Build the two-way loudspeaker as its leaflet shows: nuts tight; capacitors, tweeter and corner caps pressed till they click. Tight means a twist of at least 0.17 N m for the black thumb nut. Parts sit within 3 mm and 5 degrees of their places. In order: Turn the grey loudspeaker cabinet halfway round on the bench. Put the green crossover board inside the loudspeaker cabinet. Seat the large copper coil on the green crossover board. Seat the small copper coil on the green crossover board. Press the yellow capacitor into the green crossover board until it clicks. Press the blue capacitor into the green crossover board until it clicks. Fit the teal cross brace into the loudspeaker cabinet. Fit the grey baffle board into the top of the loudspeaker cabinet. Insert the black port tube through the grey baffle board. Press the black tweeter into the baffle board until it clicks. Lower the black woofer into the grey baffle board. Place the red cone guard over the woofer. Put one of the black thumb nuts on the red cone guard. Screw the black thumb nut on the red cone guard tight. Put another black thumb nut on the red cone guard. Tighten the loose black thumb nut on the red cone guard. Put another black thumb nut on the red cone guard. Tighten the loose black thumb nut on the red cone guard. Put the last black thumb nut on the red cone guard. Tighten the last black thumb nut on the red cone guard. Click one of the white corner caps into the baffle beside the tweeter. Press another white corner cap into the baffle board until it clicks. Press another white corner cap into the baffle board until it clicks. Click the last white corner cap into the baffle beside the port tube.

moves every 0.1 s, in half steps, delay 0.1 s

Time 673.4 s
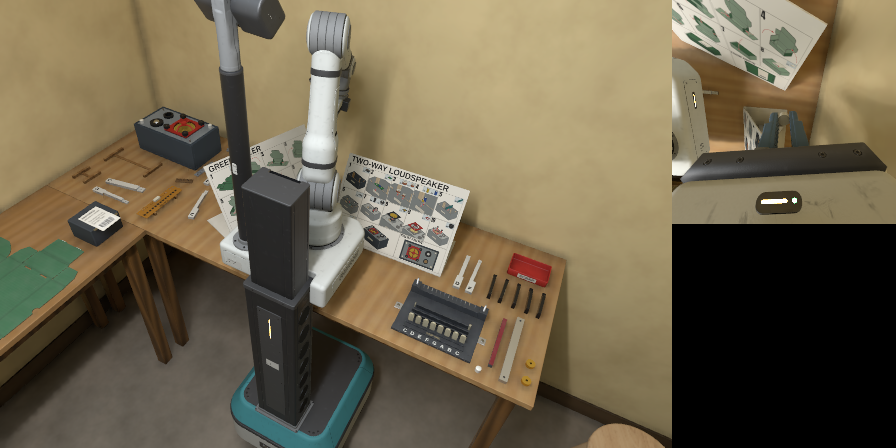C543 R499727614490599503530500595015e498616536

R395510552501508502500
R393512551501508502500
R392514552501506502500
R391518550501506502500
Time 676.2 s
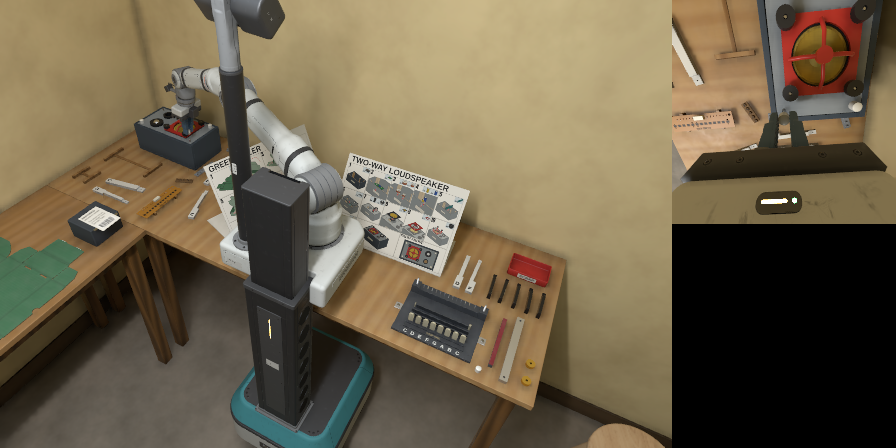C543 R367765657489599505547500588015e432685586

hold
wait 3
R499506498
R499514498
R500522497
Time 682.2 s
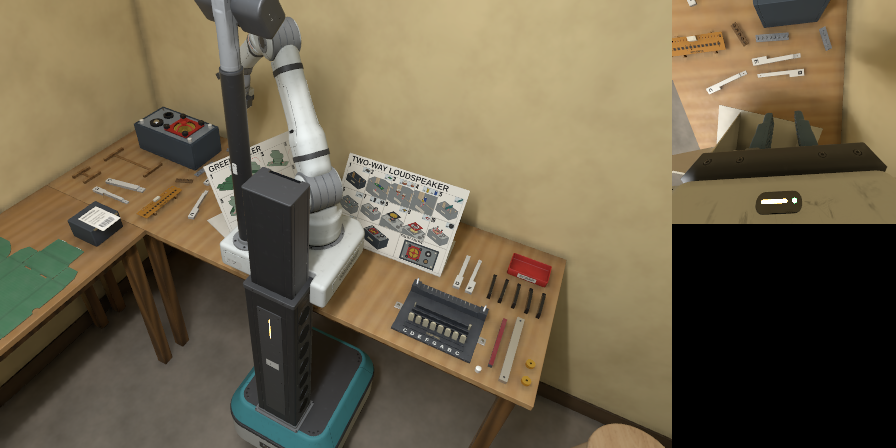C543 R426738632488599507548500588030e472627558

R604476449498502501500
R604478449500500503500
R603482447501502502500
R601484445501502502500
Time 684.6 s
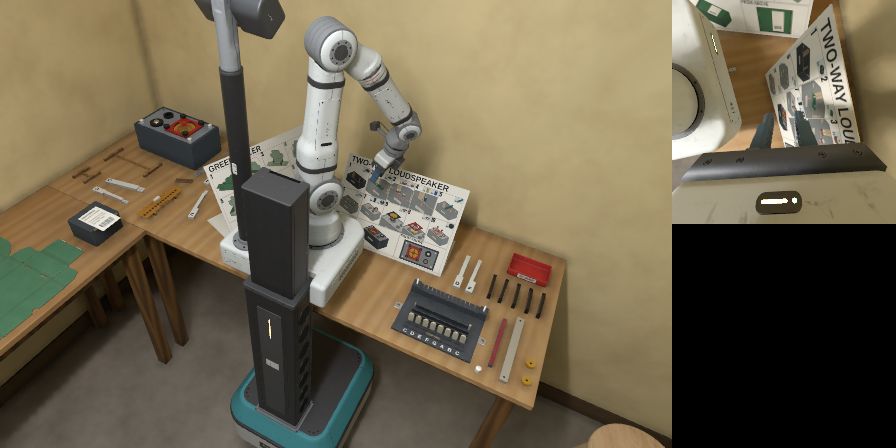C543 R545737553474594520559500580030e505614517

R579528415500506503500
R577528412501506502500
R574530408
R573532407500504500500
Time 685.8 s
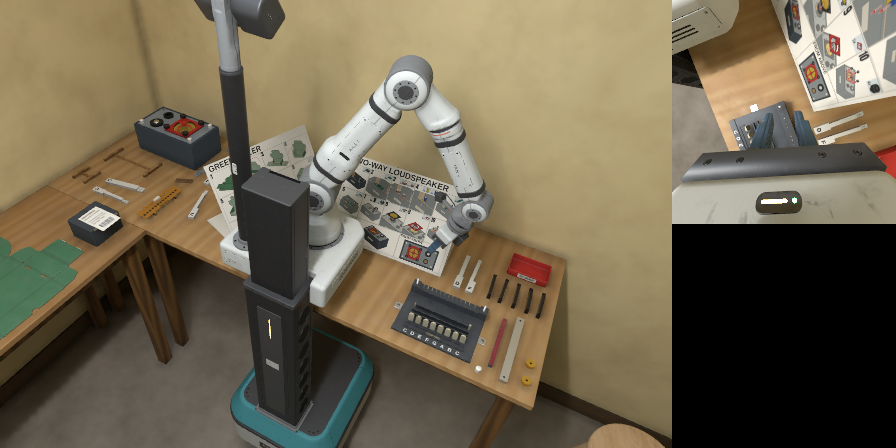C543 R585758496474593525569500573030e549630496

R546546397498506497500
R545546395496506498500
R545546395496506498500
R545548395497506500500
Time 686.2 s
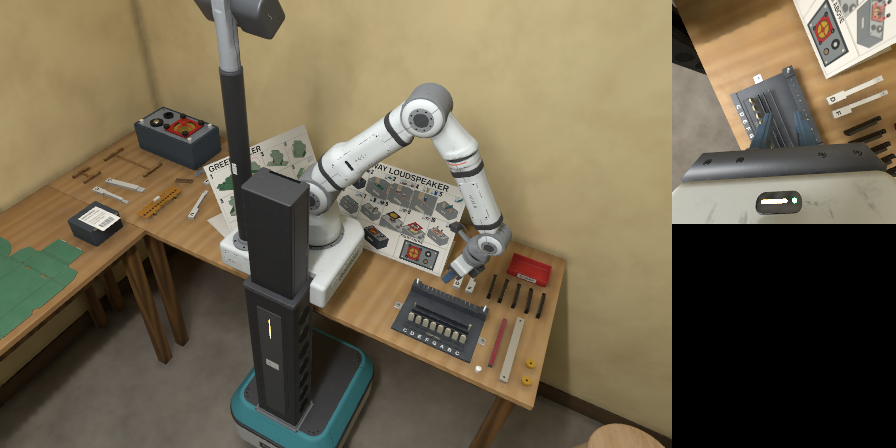C543 R594767475476594525572500570030e557640483

R543548396499506498500
R543546396499506498500
R543546396498506497500
R543546396496506498500
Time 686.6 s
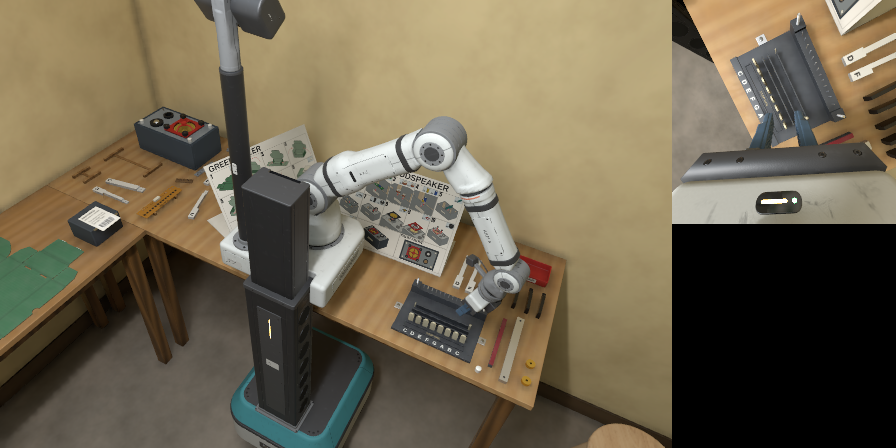C543 R603776454477594526575500566030e564654470

R541544403497506500500
R536540414497504500500
R528532433499504498500
R518520457
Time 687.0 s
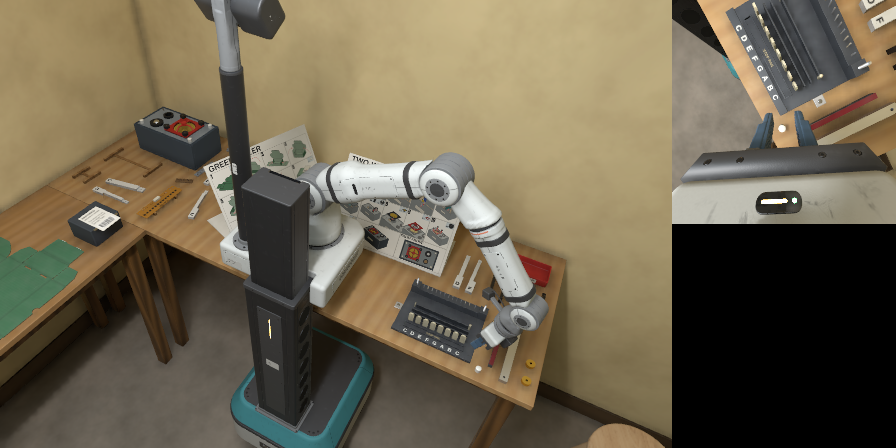C543 R611784435479594525577500564030e568668460

R511510477
R506504491
hold
hold
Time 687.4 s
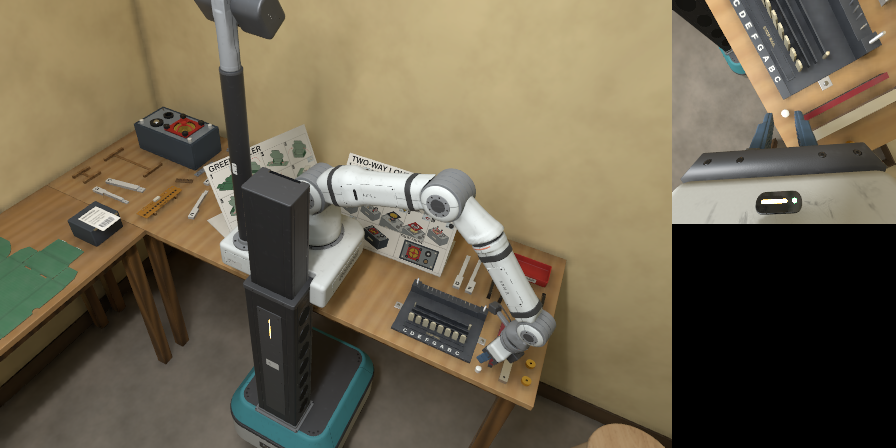C543 R613787430479594526578500563030e568671458

hold
hold
R500510500
R500526500
R501548502
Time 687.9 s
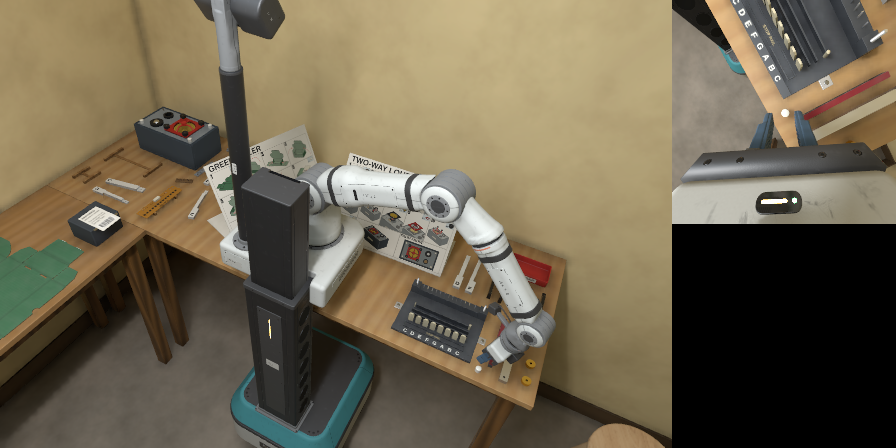C543 R613789430480595525578500563030e569673458

R501562502
R501560502497500500500
R500550500
R500536500
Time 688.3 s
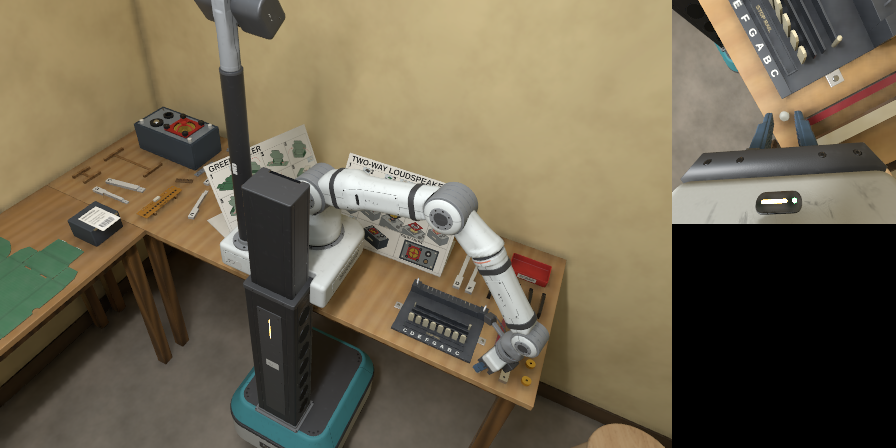C543 R613800430480595525578501563030e571681456

R500526500
R500514500
hold
R500500500
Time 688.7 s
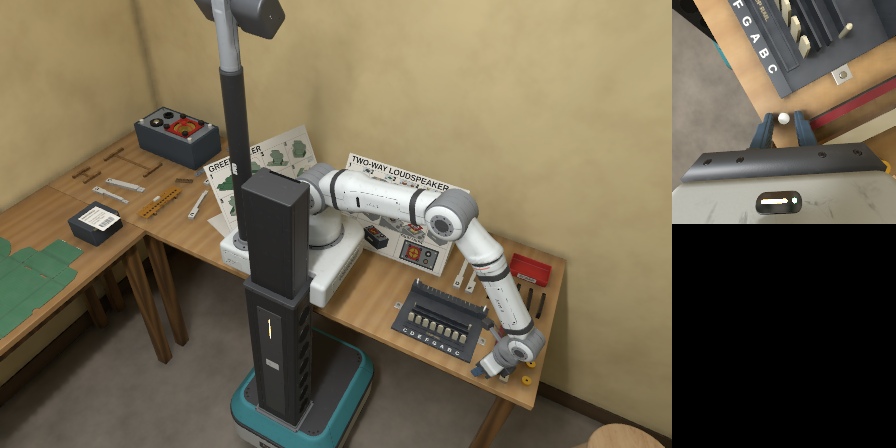C543 R613804430480595524578500563030e572683456

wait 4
R498500501500500500470
hold
hold
hold
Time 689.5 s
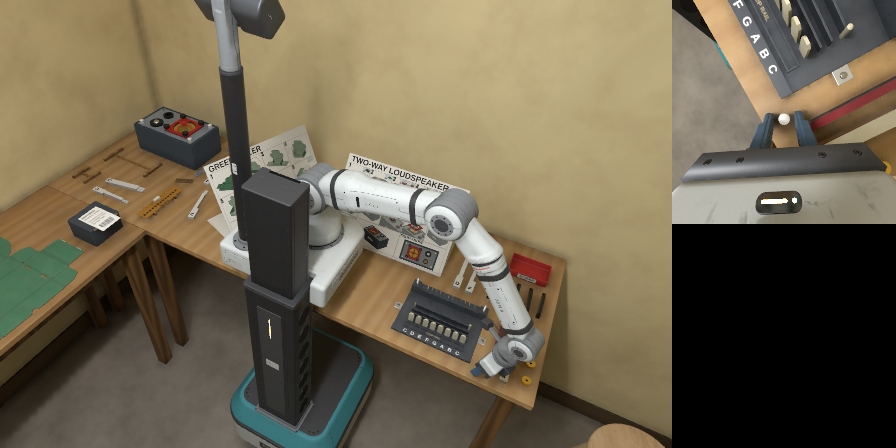C543 R613804430480595524578500563021e572683456

hold
hold
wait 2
R500494500
R500484500
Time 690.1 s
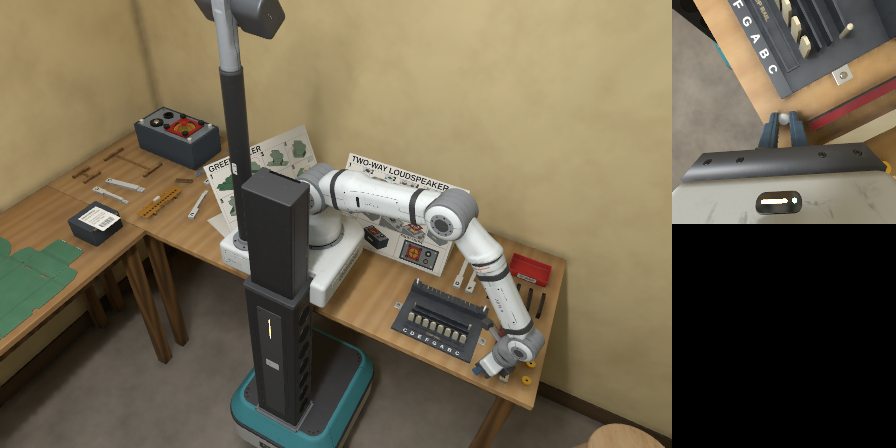C543 R613804430480595524578500563015e572683456

R500468500
R500448500
R501428502
R501412502
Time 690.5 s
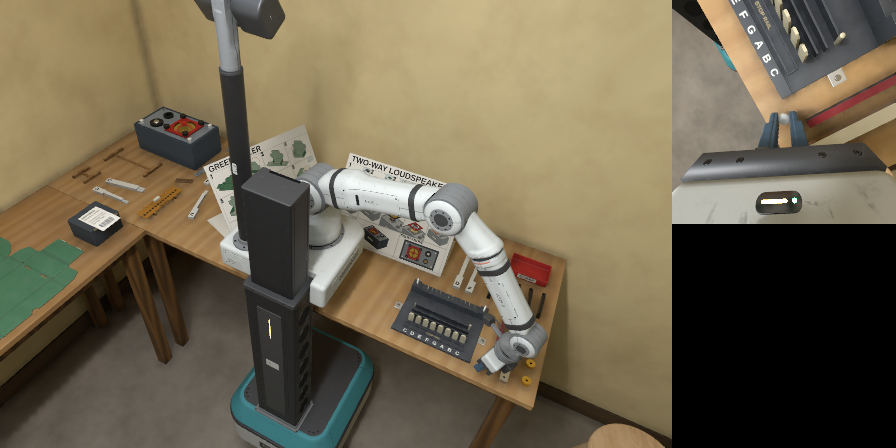C543 R613796430480595524578500563015e570676457

R503408518501502502500
R509410543501506502500
R515420571500510500500
R518432589500510500500
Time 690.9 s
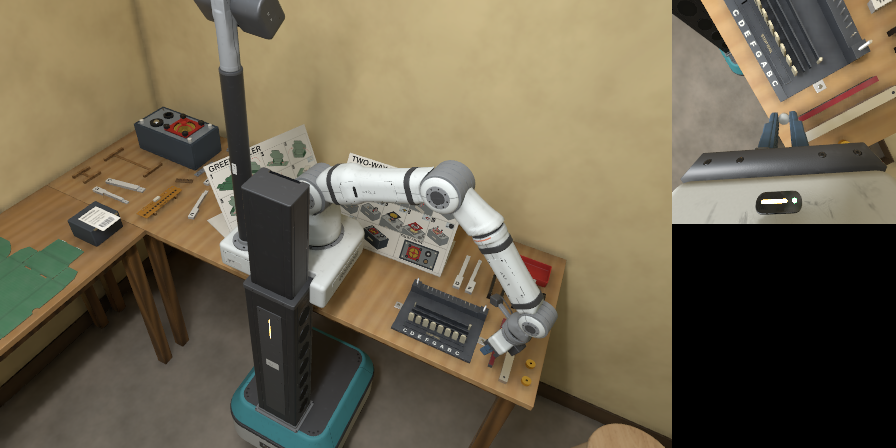C543 R614778436480595525579501561015e566662464

R519442600501512502500
R520450605503514500500
R521454606502514499500
R521458606500516500500
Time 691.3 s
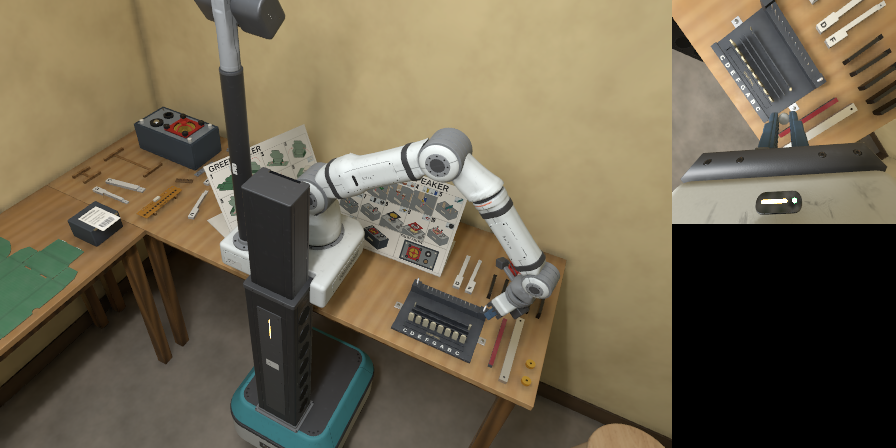C543 R618766457483595527585500553015e565650477

R522458608500518500500
R522460608500518500500
R522460608502520499500
R522462608503522500500
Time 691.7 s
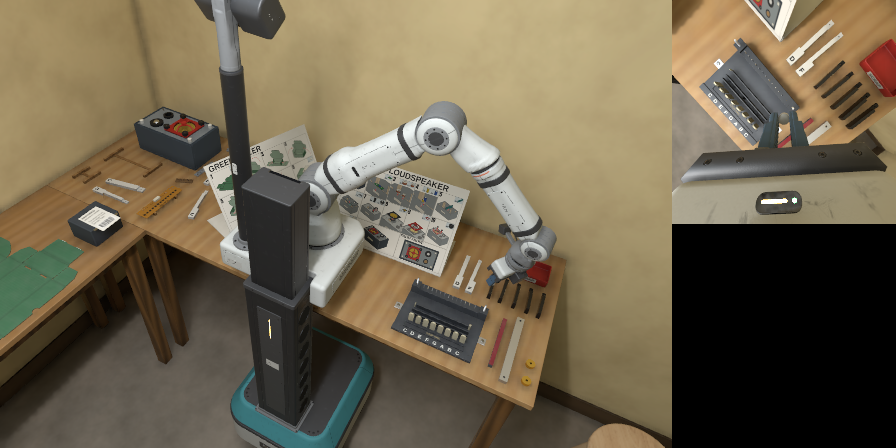C543 R622758479486595528591500542015e562643489

R523462609501522502500
R523464609500522500500
R523464609500524500500
R522464608502526499500
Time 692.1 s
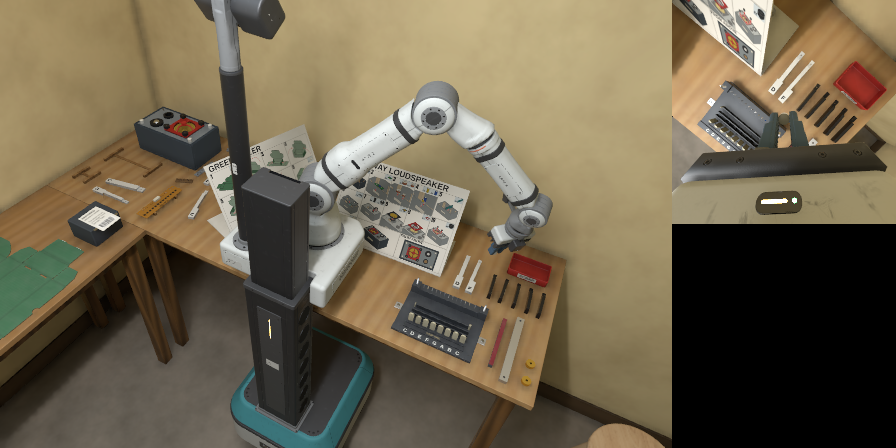C543 R627750502491595530596500527015e560637501

R523462609502526499500
R522462608500526500500
R520462609500526500500
R522462608500528500500
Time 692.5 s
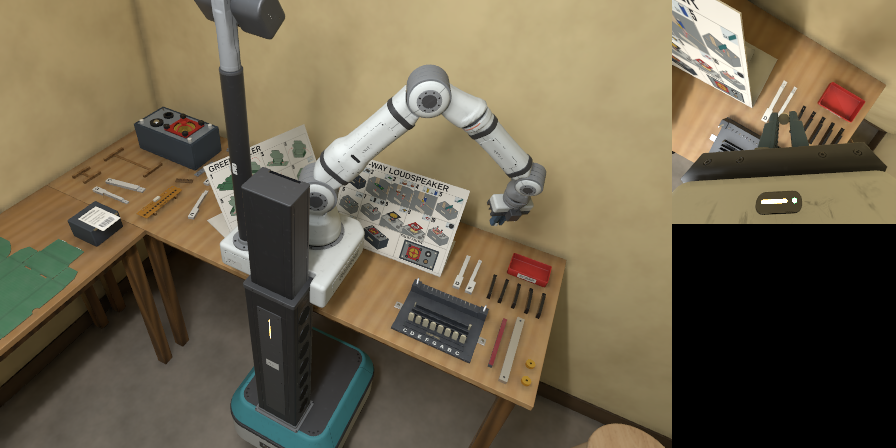C543 R631743524497595531600500509015e556634511

R522460608502528499500
R522460608502528499500
R522464601500526500500
R518468589501524502500
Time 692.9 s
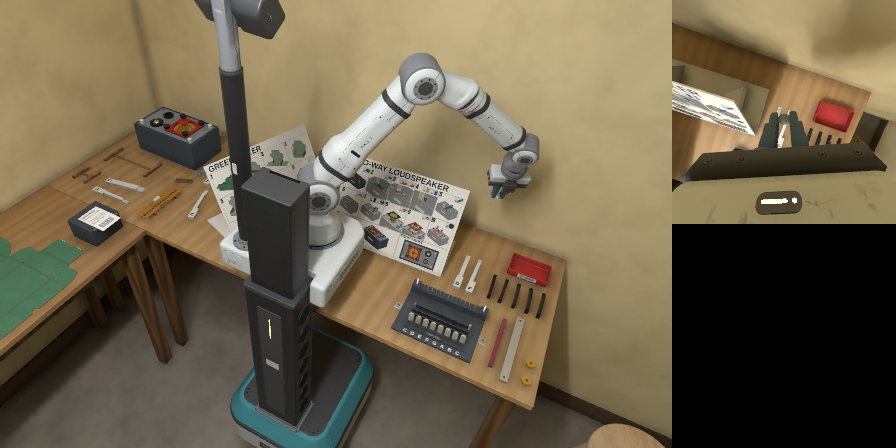C543 R635734547504595531599500489015e553632520

R514474569501518502500
R509482546502512499500
R503490525
hold
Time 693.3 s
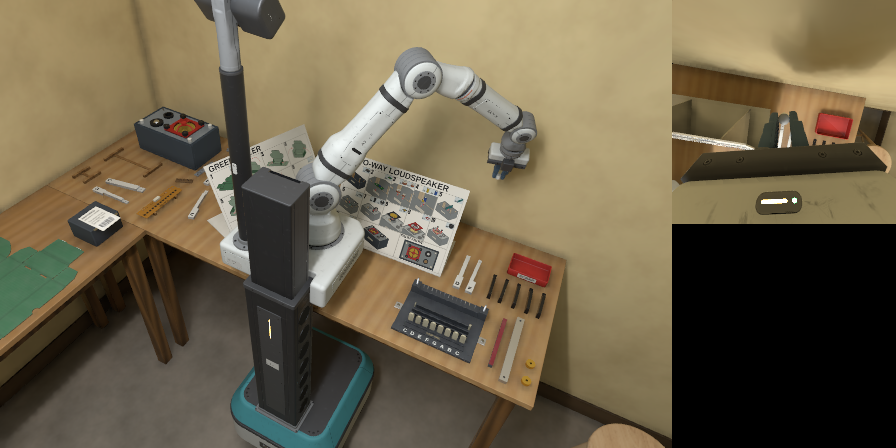C543 R638730560507595531597500477015e553632525

R501500502500502500500
hold
R500500500500500500500
B498500501
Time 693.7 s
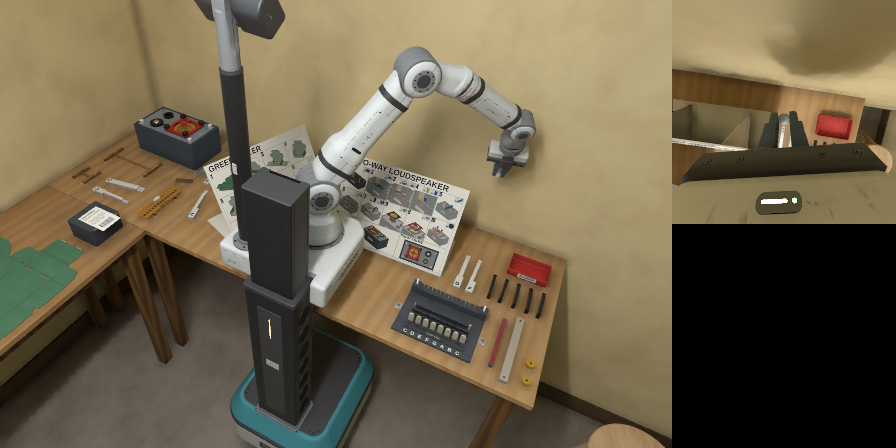C543 R638730560508595531597500476015e553632525

B492500504
B483500509
B474499516
B465499523
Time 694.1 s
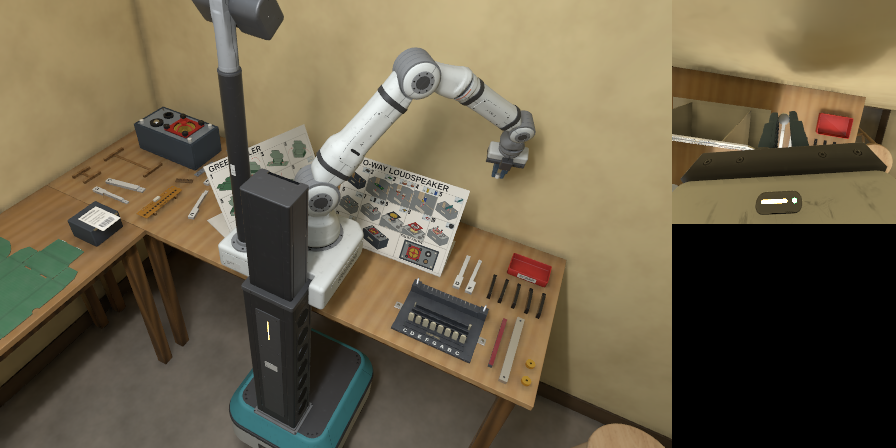C543 R636730557507595531597500477015e550632520

B457500528
B451500532
R499500498 B447499538
R498500501 B445499543
